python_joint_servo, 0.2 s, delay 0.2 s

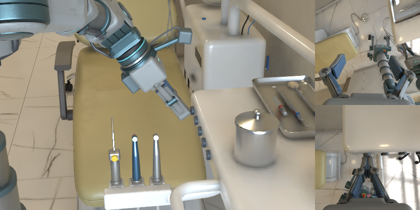R joints 115 18 -113 121 -119 61 -90, 462 33 980, 53 24 -82, 41 -91 0, 0. L joints 138 36 -119 78 -56 98 -145, 522 255 1205, 0 0 -100, 0 -100 0, 96. Torso joints 341. Camera 704 -818 1433, -29 85 -45, 95 31 -2
right.servo_j([2.005, 0.319, -1.975, 2.115, -2.071, 1.059, -1.563])
right.gripper.move(0.000)
left.servo_j([2.410, 0.628, -2.081, 1.364, -0.973, 1.707, -2.527])
left.gripper.move(0.096)
torso.move(0.341)

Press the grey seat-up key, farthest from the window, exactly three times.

right.servo_j([2.004, 0.322, -1.974, 2.122, -2.076, 1.063, -1.559])
left.servo_j([2.409, 0.628, -2.082, 1.363, -0.973, 1.707, -2.528])
